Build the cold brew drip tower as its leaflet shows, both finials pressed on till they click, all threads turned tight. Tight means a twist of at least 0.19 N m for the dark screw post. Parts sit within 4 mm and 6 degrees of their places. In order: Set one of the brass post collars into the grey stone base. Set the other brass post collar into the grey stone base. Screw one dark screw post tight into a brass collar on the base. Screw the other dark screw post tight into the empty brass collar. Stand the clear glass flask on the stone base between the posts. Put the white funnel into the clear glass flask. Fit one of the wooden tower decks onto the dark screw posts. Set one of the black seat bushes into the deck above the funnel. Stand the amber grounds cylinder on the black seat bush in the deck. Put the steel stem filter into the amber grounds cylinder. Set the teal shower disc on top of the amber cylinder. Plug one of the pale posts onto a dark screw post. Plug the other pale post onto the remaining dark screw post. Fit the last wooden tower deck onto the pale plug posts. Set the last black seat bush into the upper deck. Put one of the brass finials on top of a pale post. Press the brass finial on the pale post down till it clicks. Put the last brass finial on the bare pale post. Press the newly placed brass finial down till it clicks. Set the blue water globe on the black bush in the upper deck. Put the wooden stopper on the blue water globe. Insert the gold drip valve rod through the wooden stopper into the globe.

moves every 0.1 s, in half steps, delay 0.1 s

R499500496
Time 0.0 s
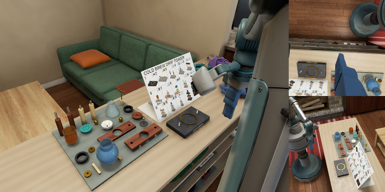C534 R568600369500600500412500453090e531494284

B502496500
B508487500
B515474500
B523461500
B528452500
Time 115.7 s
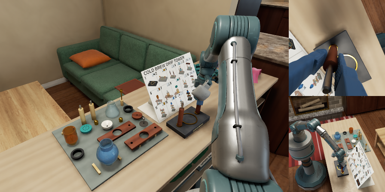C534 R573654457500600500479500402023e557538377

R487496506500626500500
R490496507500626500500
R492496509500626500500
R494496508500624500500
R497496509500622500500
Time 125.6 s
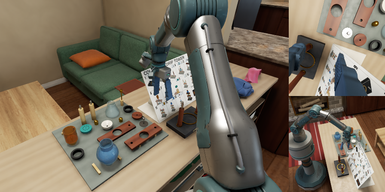C534 R512633447501600500425501566066e528520365

R393524500501418502500
R390524503501418502500
R390526509500420500500
R385528515500420500500
R381530521501420502500
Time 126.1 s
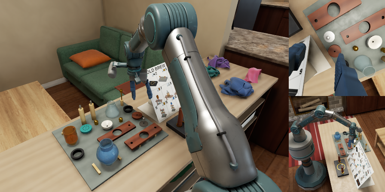C534 R484640449501600500400501499066e514529368

R378532524501422502500
R379530523501428502500
R383530522501438502500
R404528520501454502500
R425526515501468502500
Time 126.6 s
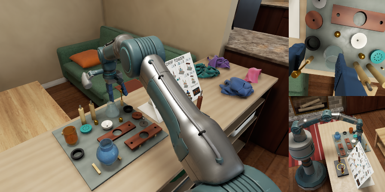C534 R454648456501600499420500440066e497551375

R460528506501482502500
R485530500501492502500
R502520499
hold
hold
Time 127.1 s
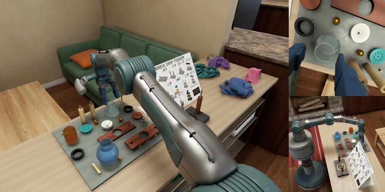C534 R446655458500600499428500431066e491567377

hold
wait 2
R505496496
R507496496
hold
hold
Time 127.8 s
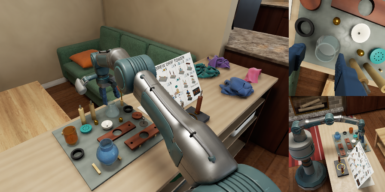C534 R446655458500600500428500431066e492566377

hold
R503514497
R505530496503498501500
R505538496
R502528499500500500477
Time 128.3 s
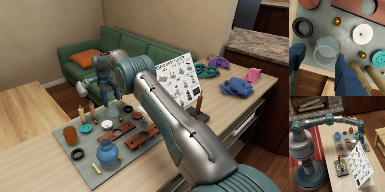C534 R447659458500600500428500430066e492567377

R504516499
R504504501500500500500
hold
R504496499
hold
